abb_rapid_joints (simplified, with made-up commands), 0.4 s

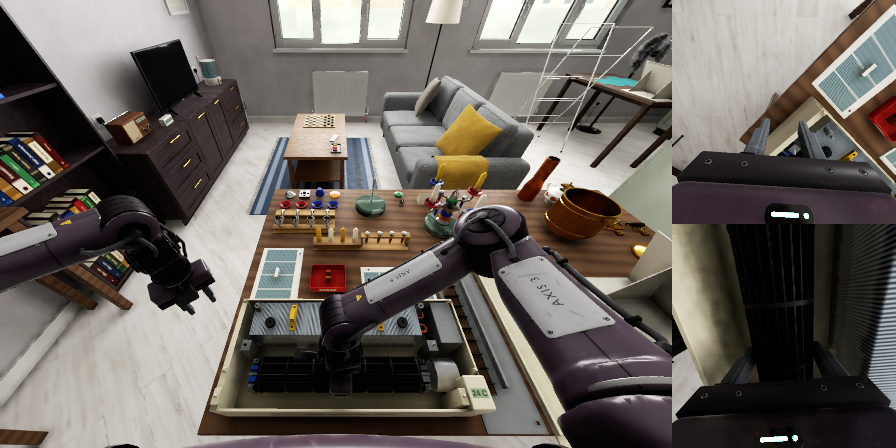R joints 81 7 -123 110 -60 -20 100, 274 -9 64, 0 0 -100, 100 0 0, 79. L joints 99 74 -109 116 -79 -3 -10, 395 339 213, 0 0 -100, 63 -78 0, 40. Torso joints 782. Base. Head 0 45. Camera 137 2 755, 70 0 -71, 0 -100 0
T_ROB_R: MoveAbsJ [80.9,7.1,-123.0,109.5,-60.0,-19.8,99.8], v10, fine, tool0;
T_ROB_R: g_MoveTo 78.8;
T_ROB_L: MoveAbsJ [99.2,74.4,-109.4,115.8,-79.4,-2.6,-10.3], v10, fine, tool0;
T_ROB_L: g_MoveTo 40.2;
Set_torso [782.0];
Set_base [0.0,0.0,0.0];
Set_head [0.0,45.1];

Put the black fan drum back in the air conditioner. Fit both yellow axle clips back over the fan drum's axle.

T_ROB_R: MoveAbsJ [80.7,7.1,-123.1,109.3,-59.7,-20.0,99.5], v10, fine, tool0;
T_ROB_R: g_MoveTo 68.8;
T_ROB_L: MoveAbsJ [99.2,74.3,-109.4,115.7,-79.4,-2.5,-10.3], v10, fine, tool0;
Set_base [-0.1,-0.1,0.0];
